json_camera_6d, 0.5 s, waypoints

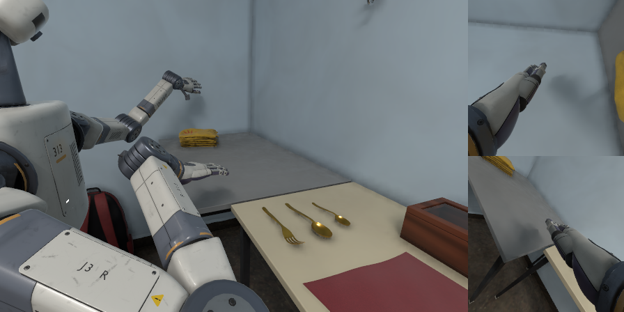R -98 108 635, 17 82 55, 49 -55 67, 28, tips 55 104 74, 26 141 100, 4 153 102, -18 144 98, -40 123 85. L -276 -347 1354, -32 32 89, -70 55 -45, 30, tips 56 -104 74, 27 -143 97, 5 -153 102, -18 -144 97, -40 -123 85. Camera 1142, 0 -95 -31
{"right": {"position": [-0.098, 0.108, 0.635], "rotation": [-0.853, -0.159, 0.496, 0.493, -0.555, 0.670], "gripper": 0.028, "thumb": [0.055, 0.104, 0.074], "index": [0.026, 0.141, 0.100], "middle": [0.004, 0.153, 0.102], "ring": [-0.018, 0.144, 0.098], "little": [-0.040, 0.123, 0.085]}, "left": {"position": [-0.276, -0.347, 1.354], "rotation": [0.634, 0.772, -0.046, -0.702, 0.550, -0.453], "gripper": 0.030, "thumb": [0.056, -0.104, 0.074], "index": [0.027, -0.143, 0.097], "middle": [0.005, -0.153, 0.102], "ring": [-0.018, -0.144, 0.097], "little": [-0.040, -0.123, 0.085]}}

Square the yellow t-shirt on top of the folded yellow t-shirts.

{"right": {"position": [-0.098, 0.108, 0.635], "rotation": [-0.853, -0.159, 0.496, 0.493, -0.554, 0.670], "gripper": 0.029, "thumb": [0.056, 0.104, 0.074], "index": [0.027, 0.143, 0.096], "middle": [0.004, 0.153, 0.102], "ring": [-0.018, 0.145, 0.097], "little": [-0.040, 0.122, 0.085]}, "left": {"position": [-0.268, -0.232, 1.346], "rotation": [0.847, 0.406, -0.343, -0.521, 0.507, -0.687], "gripper": 0.030, "thumb": [0.056, -0.104, 0.074], "index": [0.027, -0.143, 0.097], "middle": [0.005, -0.154, 0.102], "ring": [-0.018, -0.145, 0.097], "little": [-0.040, -0.123, 0.085]}}
